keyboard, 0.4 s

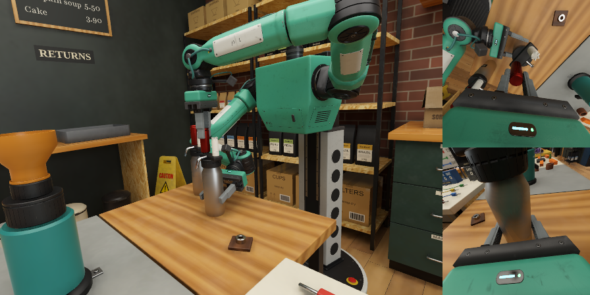R -42 269 682, -53 26 -81, -84 0 55, 60. L -55 83 708, -1 100 1, -42 1 -91, 27. Base. Camera 323, -1 18 98, 100 6 0

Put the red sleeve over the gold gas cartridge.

R> x11 L> a1 e48 x11
